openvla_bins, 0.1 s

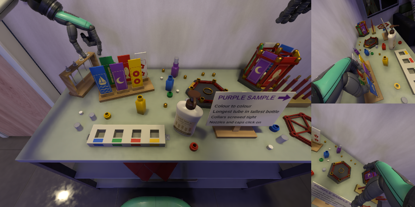R 341 -186 298, 0 66 75, 1 -75 66, 96, tips 15 -12 123, 21 106 124, 4 106 125, -13 107 122, -28 104 102. L -240 -188 468, 9 79 60, -92 30 -25, 23, tips 15 -21 124, 15 -73 126, 6 -43 74, -10 -40 66, -22 -39 60. Base. Head 0 40. Camera 1275, 0 -66 -75

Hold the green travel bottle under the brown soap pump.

128 128 128 128 128 128 255 128 128 128 128 128 128 128 128 128 128 128 128 128 128 128 128 128 128 128 128 128 60 128 128 128 128 128 128 128 128 128 128 128 128 128 128 128 128 137 128 128 128
